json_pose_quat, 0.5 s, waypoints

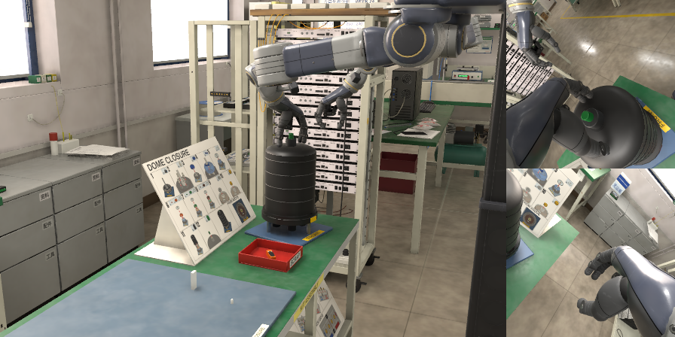R 444 -414 296, 0 0 -100, 99 14 0, 40, tips 14 19 124, 24 74 126, 7 75 126, -10 40 66, -22 39 60. L 479 -141 290, 0 0 -100, 36 93 0, 81, tips 15 1 124, 24 -94 126, 6 -95 125, -10 -40 64, -22 -39 58. Base. Camera -111 1341 611, 42 -87 -25, -90 -44 0
{"right": {"position": [0.444, -0.414, 0.296], "rotation": [0.001, -0.655, -0.756, 0.000], "gripper": 0.040, "thumb": [0.014, 0.019, 0.124], "index": [0.024, 0.074, 0.126], "middle": [0.007, 0.075, 0.126], "ring": [-0.010, 0.040, 0.066], "little": [-0.022, 0.039, 0.060]}, "left": {"position": [0.479, -0.141, 0.290], "rotation": [0.000, -0.184, -0.983, 0.000], "gripper": 0.081, "thumb": [0.015, 0.001, 0.124], "index": [0.024, -0.094, 0.126], "middle": [0.006, -0.095, 0.125], "ring": [-0.010, -0.040, 0.064], "little": [-0.022, -0.039, 0.058]}, "base": [0.000, 0.000, 0.000]}

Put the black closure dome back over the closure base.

{"right": {"rotation": [0.001, -0.655, -0.756, 0.001], "gripper": 0.041, "thumb": [0.015, 0.019, 0.124], "index": [0.024, 0.075, 0.126], "middle": [0.007, 0.075, 0.125], "little": [-0.021, 0.039, 0.060]}, "left": {"position": [0.476, -0.136, 0.360], "ring": [-0.010, -0.040, 0.066], "little": [-0.021, -0.039, 0.060]}}
